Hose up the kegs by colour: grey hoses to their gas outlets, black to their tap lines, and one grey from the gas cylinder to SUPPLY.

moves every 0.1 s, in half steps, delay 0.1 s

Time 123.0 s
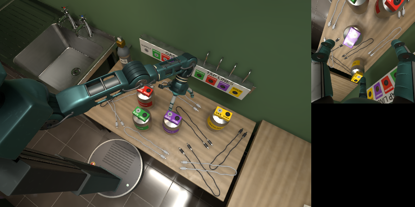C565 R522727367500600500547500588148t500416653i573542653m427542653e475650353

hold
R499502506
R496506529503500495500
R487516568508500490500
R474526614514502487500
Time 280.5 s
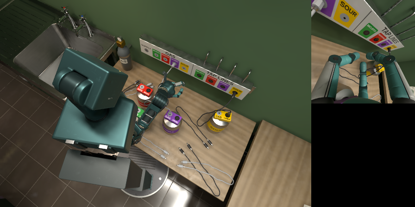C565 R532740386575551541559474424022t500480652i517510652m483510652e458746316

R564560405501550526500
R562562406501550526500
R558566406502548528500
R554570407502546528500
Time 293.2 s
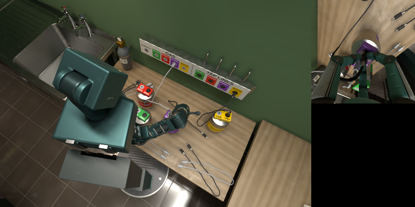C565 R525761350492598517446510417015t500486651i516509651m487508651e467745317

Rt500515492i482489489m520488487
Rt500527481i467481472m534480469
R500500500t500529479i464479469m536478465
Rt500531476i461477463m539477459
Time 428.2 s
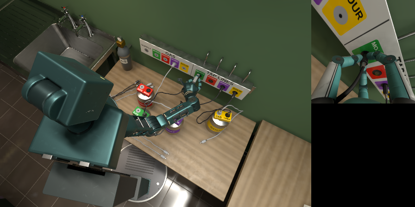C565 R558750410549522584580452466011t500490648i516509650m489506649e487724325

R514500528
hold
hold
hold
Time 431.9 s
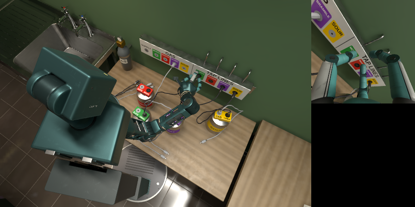C565 R549721395549522584581451466038t500473653i523514652m476514652e480729318

R508526472500520520500
R513540454499532533500
R517550441496542542500
R519560433496550548500
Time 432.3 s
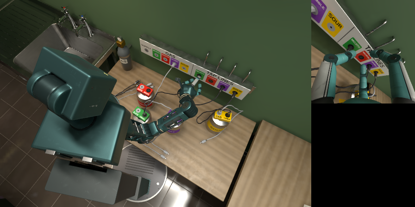C565 R551728388558532575581465453041t500471653i525514652m475515653e477730316

R522562428498552549500
R522566428498554551500
R524564428498554551500
R524566428498554549500
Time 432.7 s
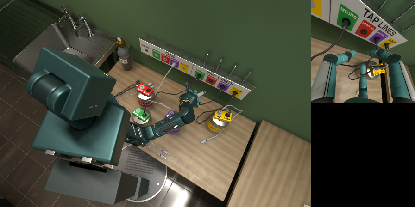C565 R556741373566556551566490426042t500471653i525515652m475515653e472732312

R524564426498556549500
R522564426498556549500
R524564426498556549500
R524564428498556547500
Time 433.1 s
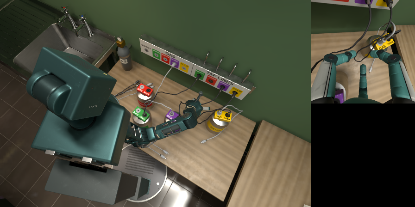C565 R561755357556578526533507406042t500471653i525515652m475515653e473732311

R524564426498558547500
R522564426499558545500
R522562426499558545500
R518560431498556541500
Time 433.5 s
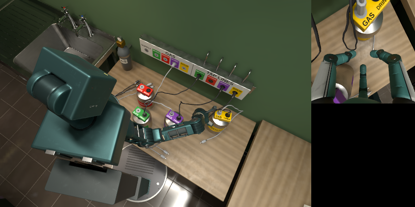C565 R565769341533594506490510401042t500471653i525515652m475515653e479730310

R518552437497550537500
R512542451497540527500
R509526465498528519500
R505514483498514509500
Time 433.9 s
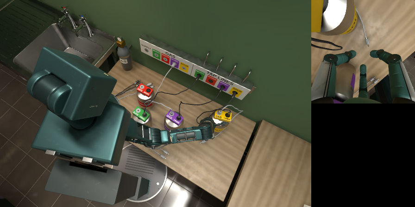C565 R568779329510599498457502410042t500471653i525515652m475515653e488726309

hold
R500500500500500500500
hold
hold
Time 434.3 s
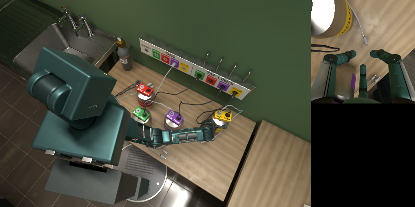C565 R568781328507600497453500412042t500471653i525515652m475515653e490725309

hold
R500508500e498510500
R498524500e498526500
R498540500e498540500
R500552502e498544500
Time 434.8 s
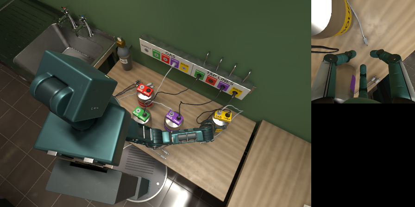C565 R568784328507600497453500412042t500471653i525515652m475515653e490728309

R500554502e500544500
R500550500e500544500
R500544500e500544500
R500542500e500544500
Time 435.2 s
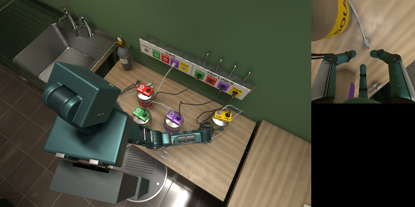C565 R568795328507600497453500412042t500471653i525515652m475515653e490737309

R500540500e500544500
R500534500e500544500
R500520500e500534500
hold
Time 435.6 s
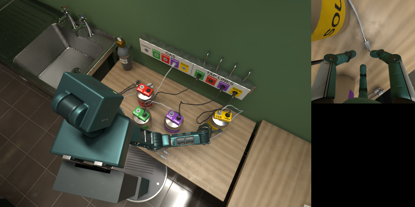C565 R568803328507600497453501412042t500471653i525515652m475515653e490747309

hold
hold
hold
R500502498500502500500
R503502493503510504500
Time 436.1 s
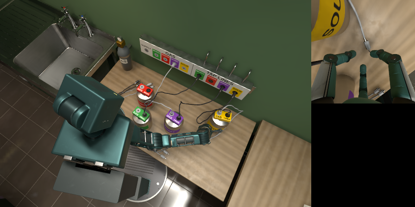C565 R568803328507600497453501412042t500471653i525515652m475515653e490748309

R508502488504518507500
R510500488504520509500
R508500490504518507500
R505500493503512505500
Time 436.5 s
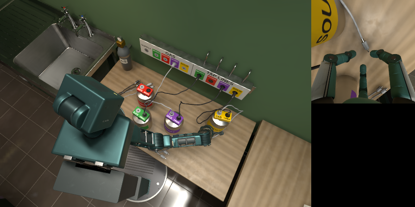C565 R569803326502600499443500418042t500471653i525515652m475515653e492746308

R501500496503508504500
hold
hold
R500500500
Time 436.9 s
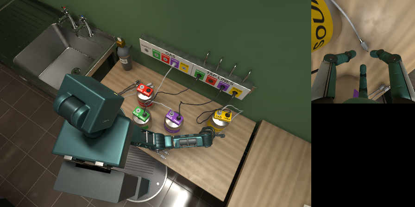C565 R570803325500600500439500421042t500471653i525515652m475515653e493746308

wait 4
R508522500500498500500
R515544501500496500500
R516554501500496500500
R514550499500496498500
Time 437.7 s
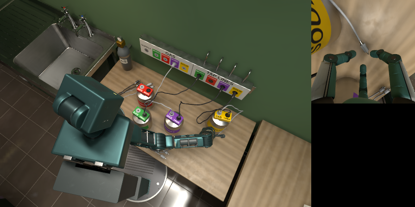C565 R571807325499600500440500420042t500471653i525515652m475515653e495745308

R506546499
R502538500
R500522500
R500508500
